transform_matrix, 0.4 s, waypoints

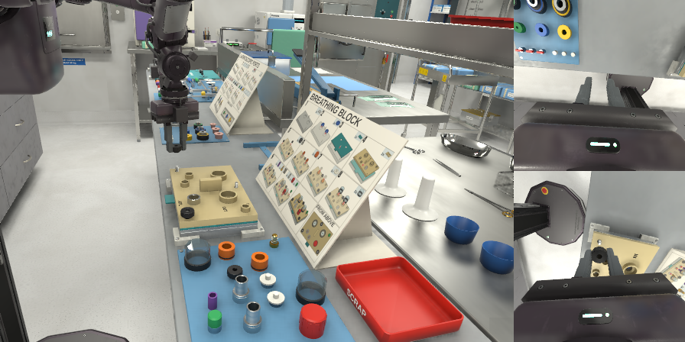R 370 109 972, 0 0 -100, 95 30 0, 26. L 367 390 1021, 0 0 -100, 0 -100 0, 27. Base. Camera 297 -837 1321, 27 87 -40, 96 -28 6
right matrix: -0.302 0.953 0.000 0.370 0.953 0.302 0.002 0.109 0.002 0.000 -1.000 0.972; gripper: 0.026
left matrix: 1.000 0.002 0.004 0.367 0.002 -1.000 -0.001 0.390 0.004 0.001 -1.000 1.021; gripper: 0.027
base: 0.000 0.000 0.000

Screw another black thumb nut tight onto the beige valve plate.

right matrix: -0.308 0.951 0.000 0.370 0.951 0.308 0.004 0.109 0.004 0.001 -1.000 0.961; gripper: 0.000
left matrix: 1.000 0.002 0.004 0.368 0.002 -1.000 0.000 0.388 0.004 0.000 -1.000 1.021
